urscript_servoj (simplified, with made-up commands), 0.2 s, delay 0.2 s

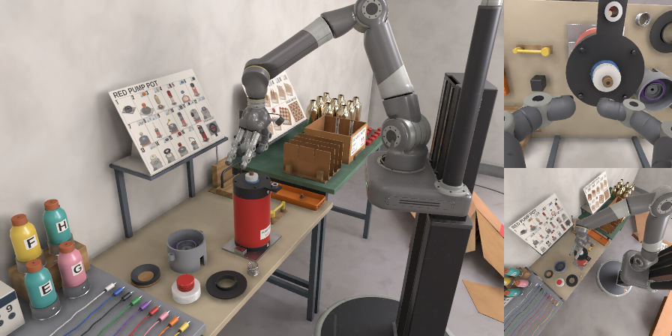R joints 48 24 57 111 -41 67 -67, 542 -5 353, 1 1 -100, 38 93 2, 22, tips 0 -25 157, 30 122 159, 0 20 159, -30 120 161. Torso joints 781. Base. Camera 287 1308 930, 18 -89 -42, -98 -20 -1
servoj([0.8422, 0.4224, 0.9901, 1.9379, -0.7224, 1.1621, -1.1669])
rq_move(219)
set_thumb([0.000, -0.025, 0.157])
set_index([0.030, 0.122, 0.159])
set_middle([0.000, 0.020, 0.159])
set_ring([-0.030, 0.120, 0.161])
set_torso([0.781])
set_base([0.000, 0.000, 0.0000])

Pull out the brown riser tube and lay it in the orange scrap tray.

servoj([0.7284, 0.5063, 0.9427, 1.9418, -0.7823, 1.0909, -1.0262])
rq_move(218)
set_thumb([0.000, -0.024, 0.157])
set_index([0.030, 0.125, 0.156])
set_middle([0.000, 0.021, 0.160])
set_ring([-0.030, 0.125, 0.157])
set_base([0.000, 0.000, 0.0001])
